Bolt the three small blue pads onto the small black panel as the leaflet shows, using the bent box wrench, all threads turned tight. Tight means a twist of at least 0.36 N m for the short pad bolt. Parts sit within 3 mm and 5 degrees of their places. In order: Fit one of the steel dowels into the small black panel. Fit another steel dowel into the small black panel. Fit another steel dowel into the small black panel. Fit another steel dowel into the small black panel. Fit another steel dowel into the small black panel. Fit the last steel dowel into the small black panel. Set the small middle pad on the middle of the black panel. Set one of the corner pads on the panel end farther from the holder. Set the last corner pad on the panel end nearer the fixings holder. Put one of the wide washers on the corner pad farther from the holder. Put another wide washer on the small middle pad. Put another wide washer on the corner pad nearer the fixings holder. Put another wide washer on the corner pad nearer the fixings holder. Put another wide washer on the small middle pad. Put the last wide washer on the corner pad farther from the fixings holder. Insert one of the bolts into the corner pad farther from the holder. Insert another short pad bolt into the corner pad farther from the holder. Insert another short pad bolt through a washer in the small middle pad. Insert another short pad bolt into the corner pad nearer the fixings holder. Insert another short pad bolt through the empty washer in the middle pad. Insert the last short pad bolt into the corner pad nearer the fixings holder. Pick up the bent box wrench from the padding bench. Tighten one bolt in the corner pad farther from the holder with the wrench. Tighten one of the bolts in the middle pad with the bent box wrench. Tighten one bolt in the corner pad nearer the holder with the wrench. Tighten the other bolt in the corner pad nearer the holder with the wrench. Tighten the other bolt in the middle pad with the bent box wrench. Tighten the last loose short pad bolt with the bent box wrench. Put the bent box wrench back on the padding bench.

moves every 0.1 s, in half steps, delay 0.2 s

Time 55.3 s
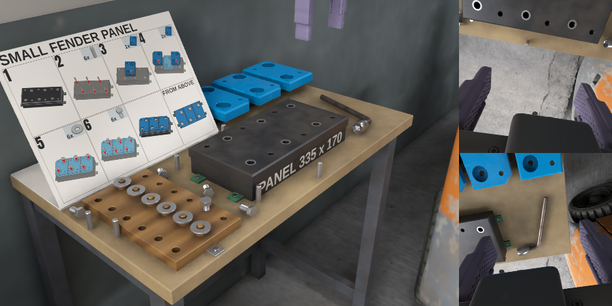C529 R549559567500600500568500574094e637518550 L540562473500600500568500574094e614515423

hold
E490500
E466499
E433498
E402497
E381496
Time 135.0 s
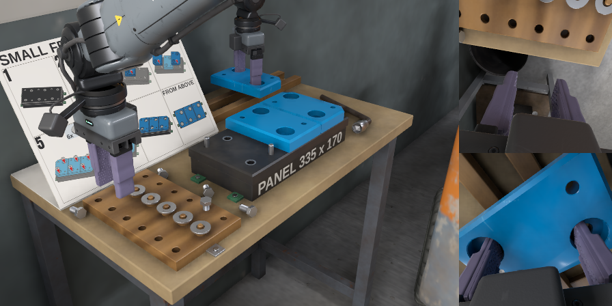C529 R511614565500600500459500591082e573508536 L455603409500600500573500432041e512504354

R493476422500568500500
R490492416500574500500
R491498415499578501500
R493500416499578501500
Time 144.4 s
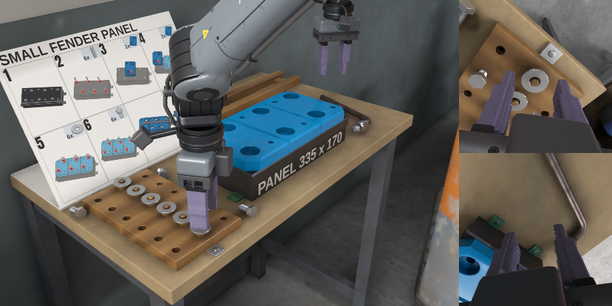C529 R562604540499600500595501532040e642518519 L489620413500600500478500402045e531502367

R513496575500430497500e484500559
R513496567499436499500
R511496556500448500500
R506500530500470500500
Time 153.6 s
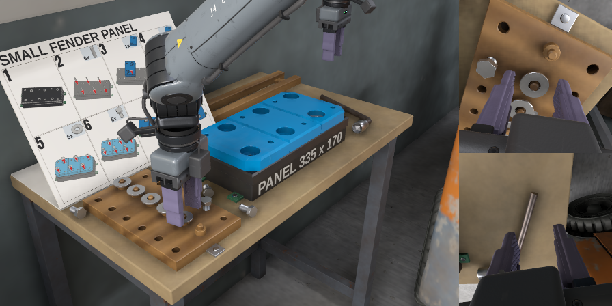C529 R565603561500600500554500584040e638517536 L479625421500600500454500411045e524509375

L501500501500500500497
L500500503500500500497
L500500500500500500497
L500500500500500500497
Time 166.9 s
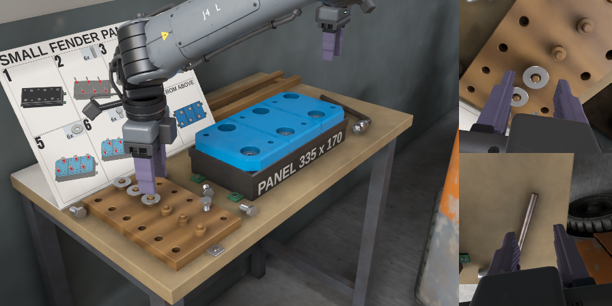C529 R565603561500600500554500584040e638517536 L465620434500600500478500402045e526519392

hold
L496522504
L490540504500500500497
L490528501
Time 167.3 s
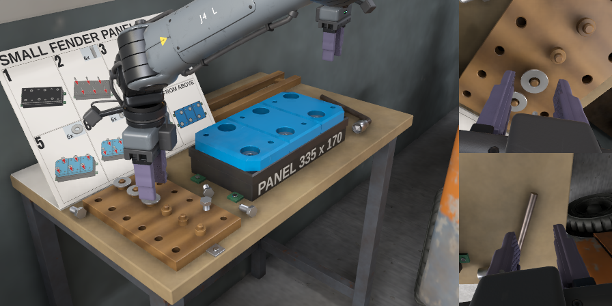C529 R565603561500600500554500584040e638517536 L465620435500600500478500402045e525519393

hold
hold
L501500501500498500497
L500500500500498500497
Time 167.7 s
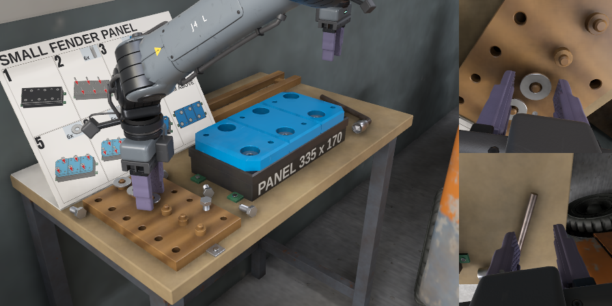C529 R565603561500600500554500584040e638517536 L464625435500600500478500402042e522519394

L500500500500500500497
L500500500500500500497
L500500500500500500497
L500500500500500500497
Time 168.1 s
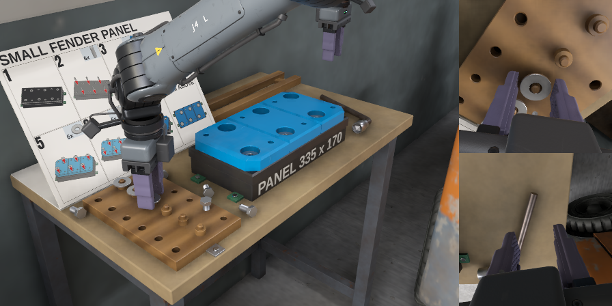C529 R565603561500600500554500584040e638517536 L464625435500600500478500402036e523519394

L500500500500500500497
L500500500500500500497
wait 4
L500494500e508502503
L500482500
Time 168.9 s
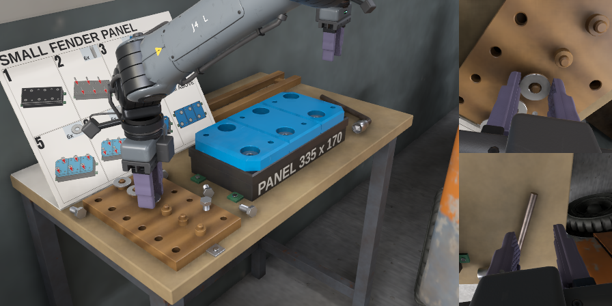C529 R565603561500600500554500584040e638517536 L464625435500600500479500402033e523519394

L501456501
L504434504500498500500
L523434528500480500500e555504517
L546446558499460499500e570508536
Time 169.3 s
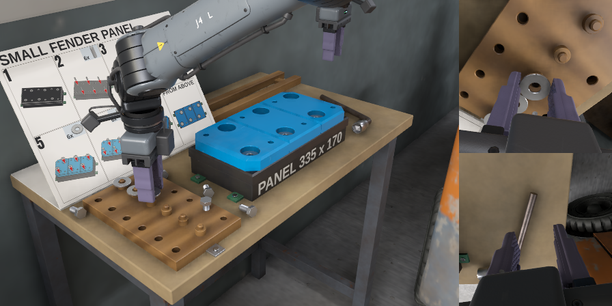C529 R565603561500600500554500584040e638517536 L464618435500600500479500402033e527519393

L565468581499446499500e562504535
L569486592500438500500e547500521
L573494593500434500500e529500511
L575494592500434500500e514500509
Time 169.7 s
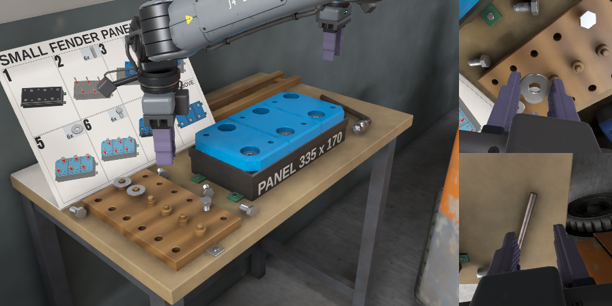C529 R565603561500600500554500584040e638517536 L475608449500600500511500401033e541520400

L573494593500436500500e502502511
L569496589500440500500e491506517
L554504570500452500500e488508519
L537510548500466500500e492508521
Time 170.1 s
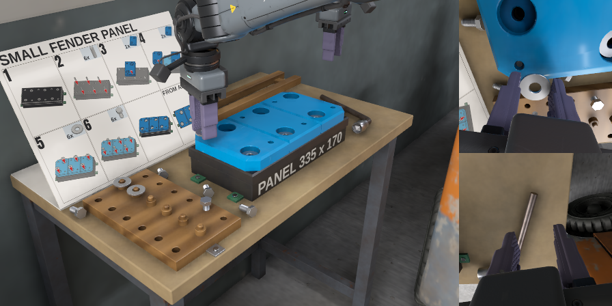C529 R565603561500600500554500584040e638517536 L491607470500600500558500418033e541520402

L518506525500482500500e497504514
L507502507e500502506
hold
L500500500
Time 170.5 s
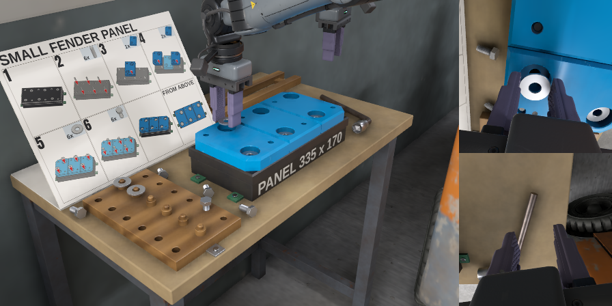C529 R565603561500600500554500584040e638517536 L498608479500600500574500433033e540522405

hold
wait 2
L497500500
hold
hold
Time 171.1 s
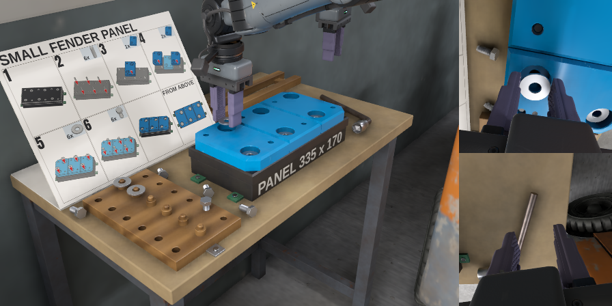C529 R565603561500600500554500584040e638517536 L498608479500600500574500433033e540522406

hold
L500506500
L500512500
L500512503
L499510501
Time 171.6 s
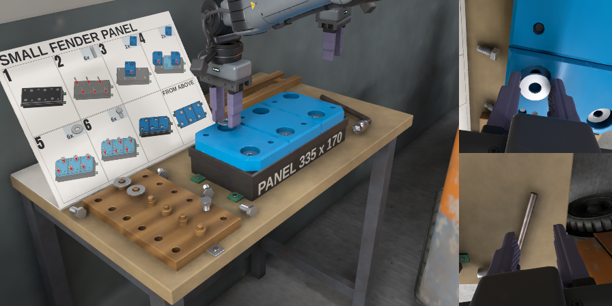C529 R565603561500600500554500584040e638517536 L497609479500600500574500433033e540522406

L500506500
hold
hold
hold
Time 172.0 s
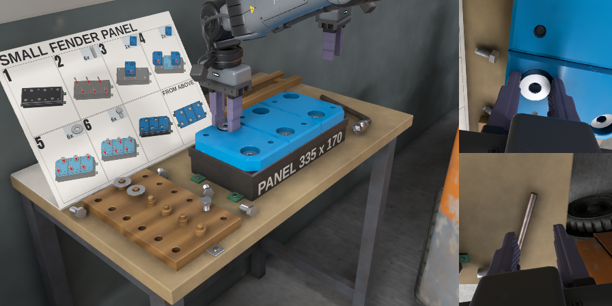C529 R565603561500600500554500584040e638517536 L497611479500600500574500433033e540522407

L500500500500500500509
hold
hold
hold
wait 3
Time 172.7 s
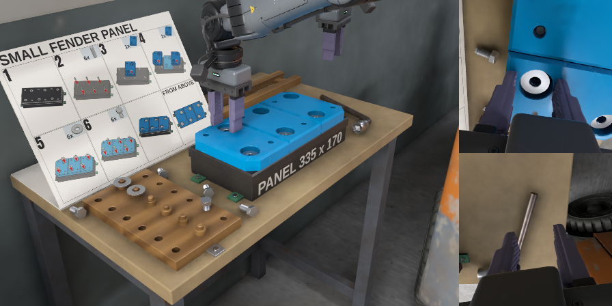C529 R565603561500600500554500584040e638517536 L497611479500600500574500433042e540522407

hold
L479484481500516500503
L455472457500534500500
L430482434500550500500
L416494422500562500500
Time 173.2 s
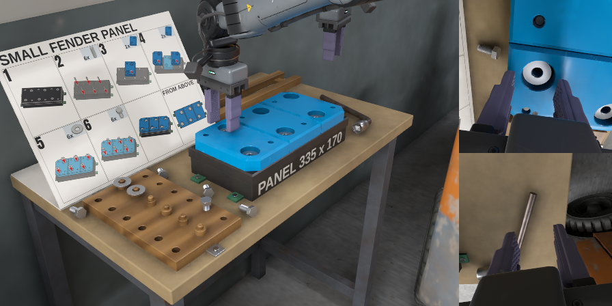C529 R565603561500600500554500584040e638517536 L493608475500600500565500424045e540521404

L409500418500568500500
L407500415500570500500e479504506
L408500416500570500500e466506504
L414504422500566500500e448504494
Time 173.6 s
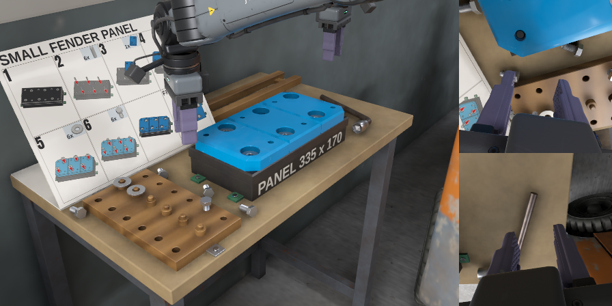C529 R565603561500600500554500584040e638517536 L473607456500600500519500402045e538521404

L431522438500550500500e440500482
L457540460500532500500
L482554481500516500500
L495554494
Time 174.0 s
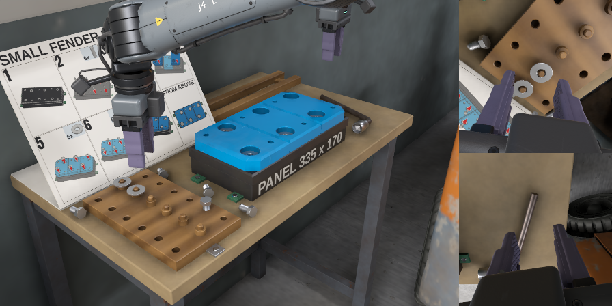C529 R565603561500600500554500584040e638517536 L458612442500600500480500402045e525522401

L500532500
L501510501
hold
L500500500
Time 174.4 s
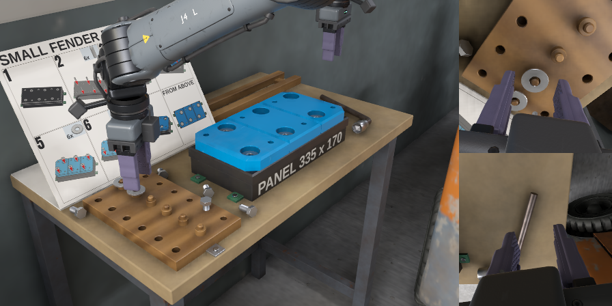C529 R565603561500600500554500584040e638517536 L457620442500600500478500402045e521521399

L500504500
L493522501
L489536502500500500497
L490524501
L497508500
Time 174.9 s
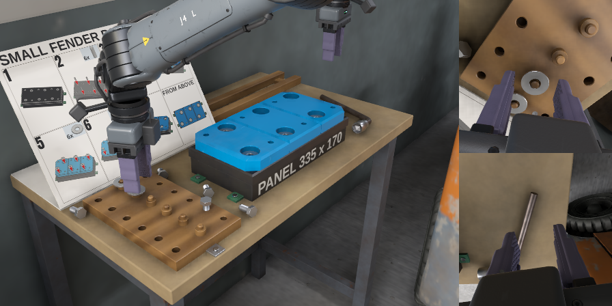C529 R565603561500600500554500584040e638517536 L456623442500600500478500402045e517521401

hold
L500500500499500501497
hold
L500500500500500500497
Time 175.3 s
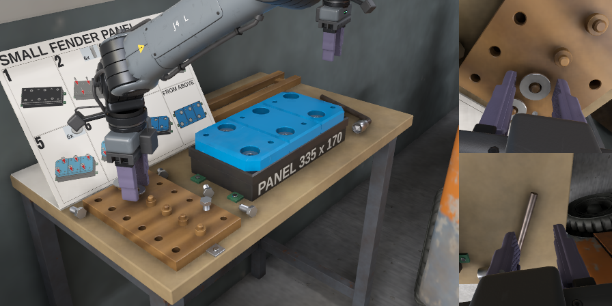C529 R565603561500600500554500584040e638517536 L456625442500600500478500402039e516521401

hold
L500500500500500500497
hold
L500500500500500500497
